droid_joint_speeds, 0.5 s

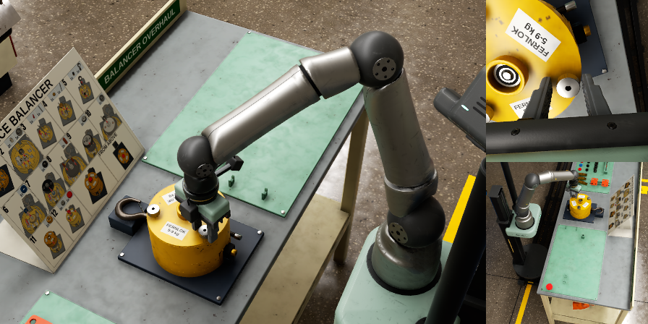R joints -155 -19 -117 110 -20 62 155, 427 202 1070, 0 0 -100, -95 32 0, 36. Torso joints 525. Camera -29 951 2236, 29 -60 -74, -91 -42 -1

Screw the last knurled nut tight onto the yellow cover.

[0.28, -0.31, 0.50, 0.01, -0.38, 0.14, -1.72, 0.67, 0.000]
